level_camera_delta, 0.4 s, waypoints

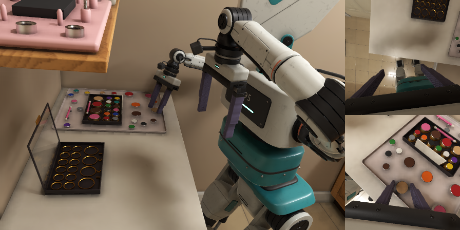R -6 658 1229, -29 92 -25, -65 0 76, 53. L 158 390 699, 0 100 0, -40 0 92, 128. Base. Camera 683, 6 49 87, 99 -11 0

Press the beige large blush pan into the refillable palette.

R500500500500500500479 L500500499 B500500500
